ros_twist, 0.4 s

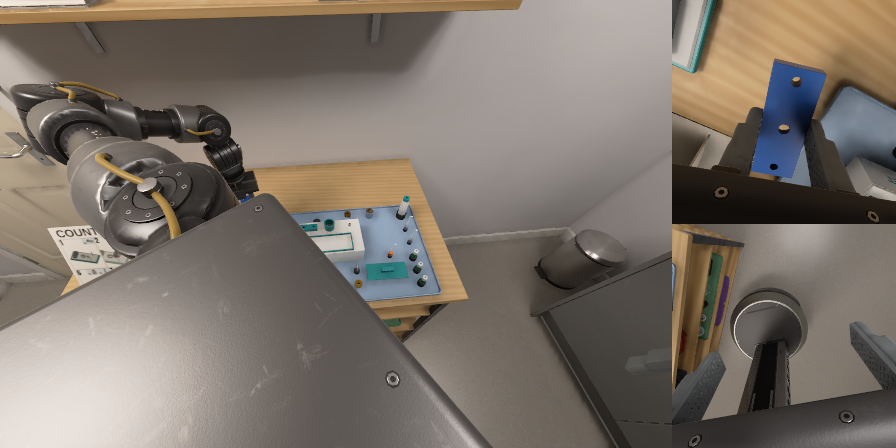R 408 -206 393, 0 0 -100, 0 -100 0, 110. L 189 648 121, 0 0 -100, 95 -32 0, 37. Base. Head 52 54. Camera 95 58 734, 37 46 -81, 78 -62 0

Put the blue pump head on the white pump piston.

right_twist: {linear: {x: 0.000, y: 0.000, z: 0.000}, angular: {x: 0.00, y: 0.00, z: 0.00}}
right_gripper: {position: 0.110}
left_twist: {linear: {x: -0.175, y: 0.156, z: -0.028}, angular: {x: 0.00, y: -0.01, z: -0.36}}
left_gripper: {position: 0.028}
cmd_vel: {linear: {x: 0.000, y: 0.000}, angular: {z: 0.000}}
head: {pan: 0.00, tilt: 0.00}
